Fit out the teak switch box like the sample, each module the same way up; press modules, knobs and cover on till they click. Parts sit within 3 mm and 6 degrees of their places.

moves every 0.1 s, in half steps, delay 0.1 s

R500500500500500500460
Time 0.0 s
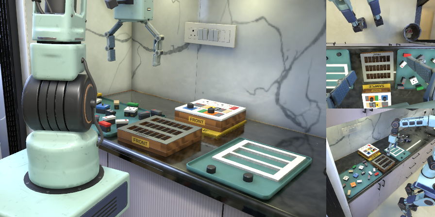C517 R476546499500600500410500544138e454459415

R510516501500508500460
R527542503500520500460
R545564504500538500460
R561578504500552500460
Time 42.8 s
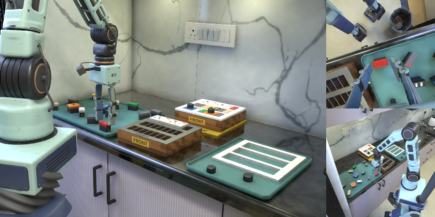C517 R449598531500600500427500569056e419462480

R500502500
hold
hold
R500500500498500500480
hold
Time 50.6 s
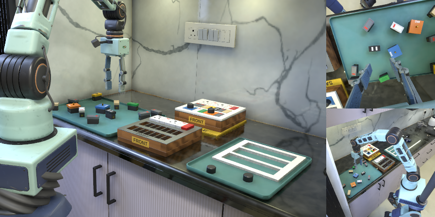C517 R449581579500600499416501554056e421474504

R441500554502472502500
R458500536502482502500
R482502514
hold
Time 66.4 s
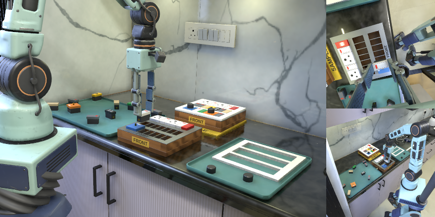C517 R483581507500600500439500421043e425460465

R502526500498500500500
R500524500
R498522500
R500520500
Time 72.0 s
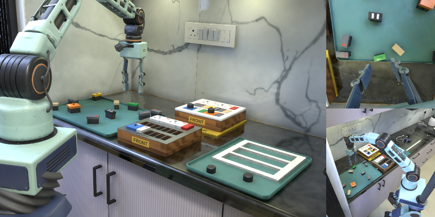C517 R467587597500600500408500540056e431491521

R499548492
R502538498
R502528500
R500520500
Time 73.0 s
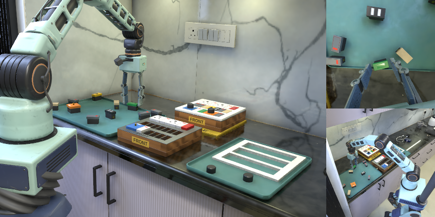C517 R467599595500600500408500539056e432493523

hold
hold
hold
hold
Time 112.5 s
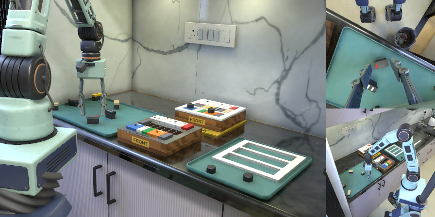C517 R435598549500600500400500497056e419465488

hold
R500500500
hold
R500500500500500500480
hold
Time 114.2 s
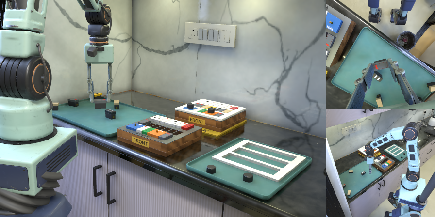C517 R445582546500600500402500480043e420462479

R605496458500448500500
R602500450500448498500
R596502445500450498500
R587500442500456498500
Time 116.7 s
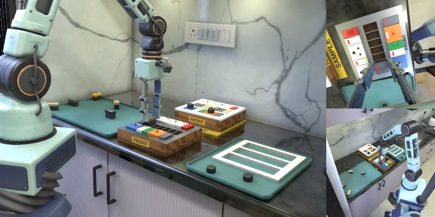C517 R488592522500600501439500421043e436465479

R502500500
R502496500
R502494500
hold
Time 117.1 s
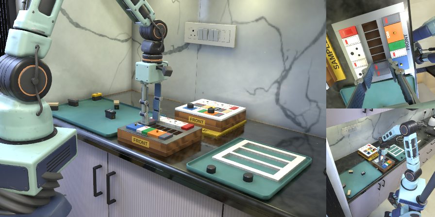C517 R488593522499600500439499421043e436466480

hold
hold
R502498500500498500510
R502498500500498500508
hold
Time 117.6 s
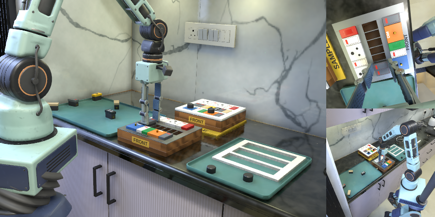C517 R488593522499600500439499421044e437466480

hold
R498496500
R496490503
R494488503
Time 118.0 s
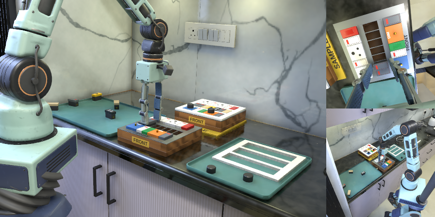C517 R488592522499600500439499421051e436465480

hold
hold
hold
R500500500500500500463
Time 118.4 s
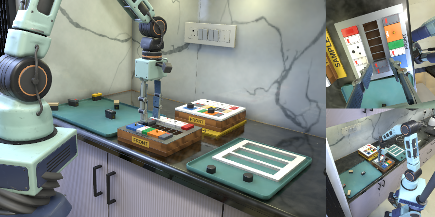C517 R488591522499600500439499421051e435465479

hold
hold
hold
hold
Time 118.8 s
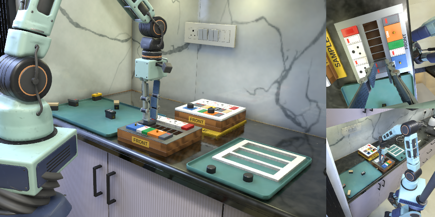C517 R488591522499600500439499421020e435465479

hold
R500506500
R500514500
R500518500
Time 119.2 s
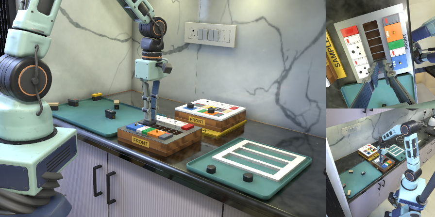C517 R488592522499600500439499421014e436465479

R500522500
R500528500498500500500
R500534500
R500534500
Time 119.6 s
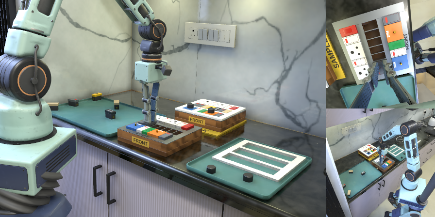C517 R488593522499600500439499421014e436465480

R500536500
R500534500
R500526500
R500516500
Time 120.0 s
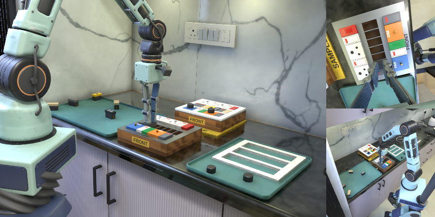C517 R488593522500600500439500421014e437466481

R500506500
R500500500
hold
hold
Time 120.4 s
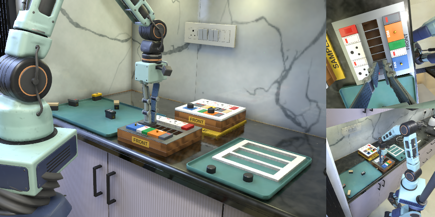C517 R488593522499600499439499421014e436466480

hold
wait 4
R495470505500498500540
R490440515500494500540
R474440546500486500540
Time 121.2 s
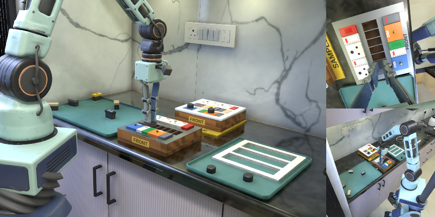C517 R487591523499600499440499420014e435465479

R456460578500478500535
R444480600500470500500
R438492609500466500500
R440500609500466500500
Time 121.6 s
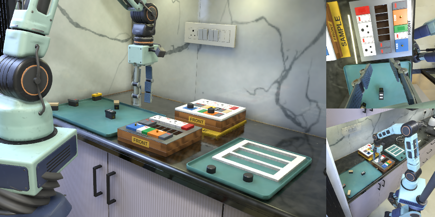C517 R479581538500600499453499412054e431464481

R440500609500464500500
R440500609502462500500e496524559
R438500611502460502500
R438500611502462502500
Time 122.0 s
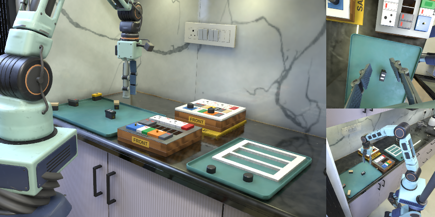C517 R466581562500600499479499402056e431469493

R440502609502466500500
R443502602502470500500
R449500591502474500500
R458500578502480500500
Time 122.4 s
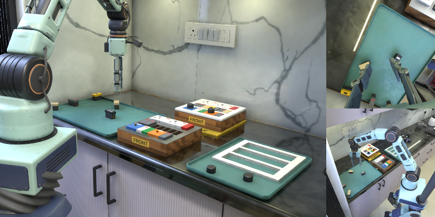C517 R452581585500600499505499400056e431478507

R464500563502486500500
R478500535
R493500511
hold
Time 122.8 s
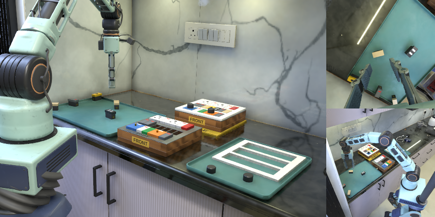C517 R445581599500600499516499401056e430485516

hold
R515524504
R527546509
R527560509
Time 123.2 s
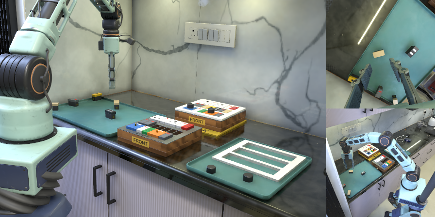C517 R446582599500600500516500401056e430486517

R515554506
R506546503
R502538500
R500528500
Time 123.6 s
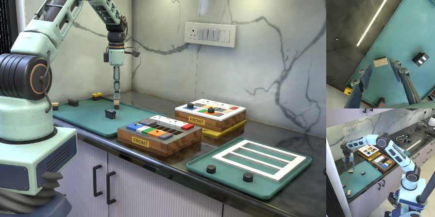C517 R450594600500600499516499401056e433491521

R500520500
R500512500
hold
hold
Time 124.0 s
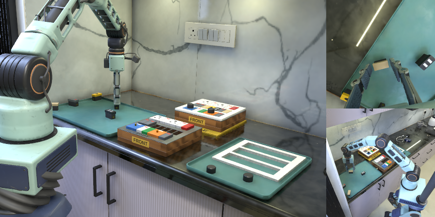C517 R450599600500600499516499401056e433493522

hold
R500498500500500500480
hold
hold
hold
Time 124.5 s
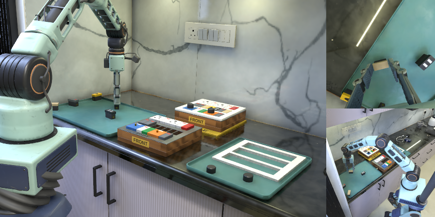C517 R450599600500600500516500401044e433492522

hold
hold
hold
R500500500500500500490
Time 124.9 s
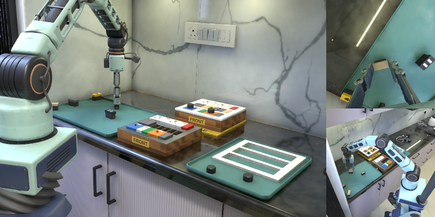C517 R450599600500600500516500401043e433492522

R500484500
R500454500
R506430485500504500500
R519424461500512500500
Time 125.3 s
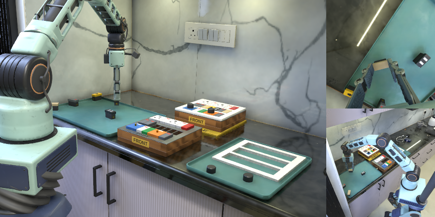C517 R450592600500600500516500401043e433491521

R536438433500520500500
R549462409498524502500
R555484396498528502500
R556496392498532500500
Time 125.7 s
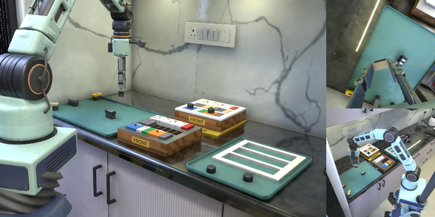C517 R458581584500600500500500400043e433479508

R557500394498534500500
R555500396498534500500
R558500392498536500500
R556500392498534500500
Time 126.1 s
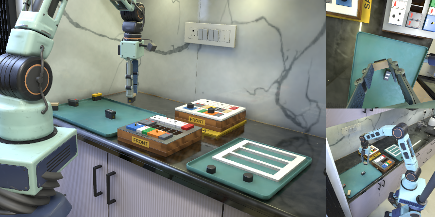C517 R471581561500600500475500403043e434470494

R556500392500534500500
R558500392500532498500
R553500396498530498500
R550500405498526500500
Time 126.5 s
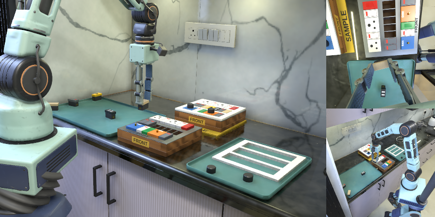C517 R483581537500600501451501413043e433465482

R544500418498520500500
R539500428498514500500
R526500450498508500500
R511500478
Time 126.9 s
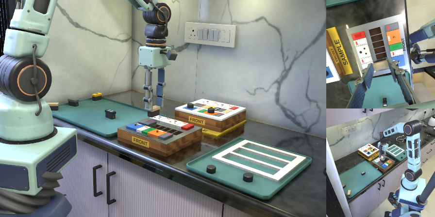C517 R492581520500600501440500420043e433463475

hold
hold
hold
R500512500
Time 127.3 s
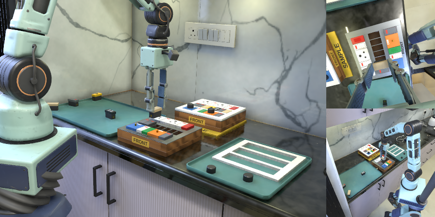C517 R492581518500600500439500421043e433463474

R500522502500502500500
R500528502
R500526502
R500522500
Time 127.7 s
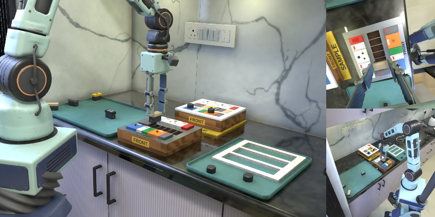C517 R492586519499600500439499421043e435464476

R500520500
R500516500
R500516500e502506514
R500522500
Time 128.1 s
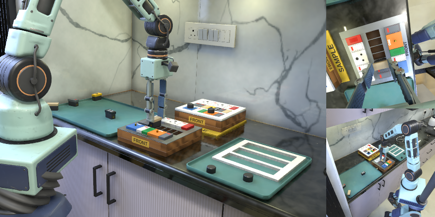C517 R492590519500600500439500421043e437465478

R500530500498500500500
R500528502
hold
R500502500
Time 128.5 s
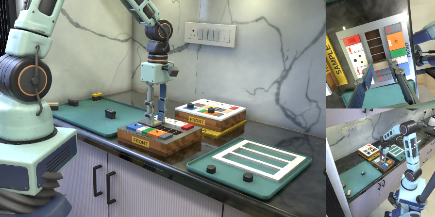C517 R493593519500600499439499421043e438466480

R500498500
hold
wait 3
R500496502
hold
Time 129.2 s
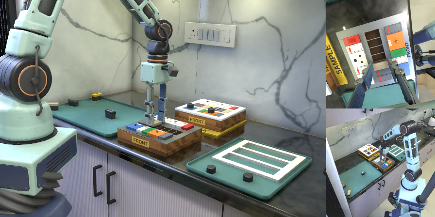C517 R493593519500600499439499421043e438466480

hold
hold
R500498500500500500510
R500498500500500500508
hold
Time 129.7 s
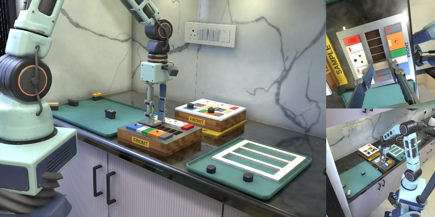C517 R493593519500600499439499421043e438466480

hold
R498496500
R496486503
R496484503
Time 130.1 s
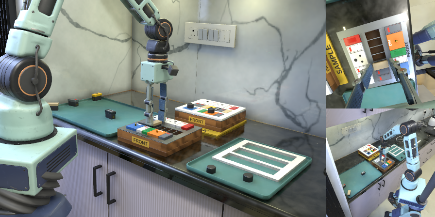C517 R492592519500600499439499421051e437466480

hold
hold
hold
hold
hold
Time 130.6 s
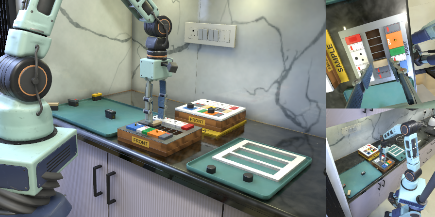C517 R492590519500600499439499421051e436465479

hold
R502502500
hold
R500500500
hold
R500500500502500500463
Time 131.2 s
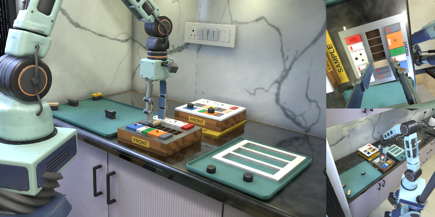C517 R492590519500600499439499421051e436465479

hold
R500500498
hold
hold
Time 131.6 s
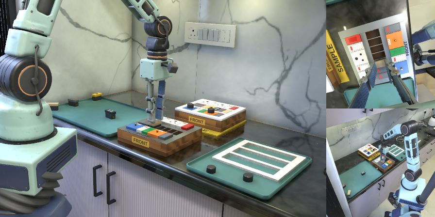C517 R492590519500600500439500421020e436465479

hold
R500502500
R500510500
R500518500
R500520500
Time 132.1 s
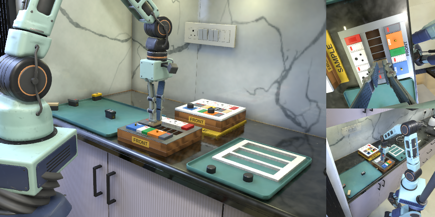C517 R492591519500600500439500421014e437465479

R500524502
R500530502
R500536502
R500534500
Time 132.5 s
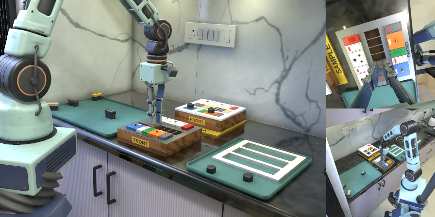C517 R492593519500600500439500421014e438466480

R500536502
R500530502
R500522502
R500510502
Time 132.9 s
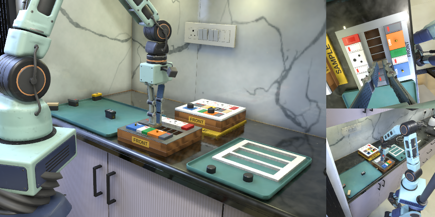C517 R492593519500600500439500421014e438466481

R500502502
R500500500
hold
hold
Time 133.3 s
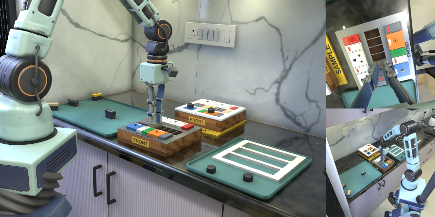C517 R492593519500600500439499421014e438466480

R497470506500498500540
R490440517500498500540
R471440544500500500540
R453458575500500500540
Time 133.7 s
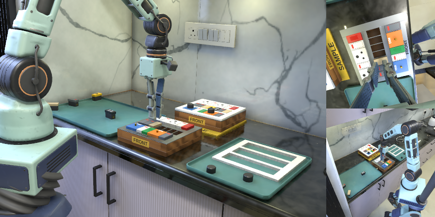C517 R491587520500600500439500420014e435464478

R438478597498498500540
R435492601500498500540
R433500606500498500532
R433500608
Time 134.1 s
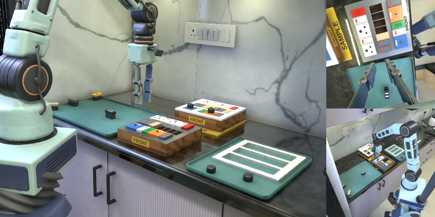C517 R479581539500600499440500420037e431465482

R431500608502498502500
R435502603502498502500
R435500603502498500500
R433500606502496500500
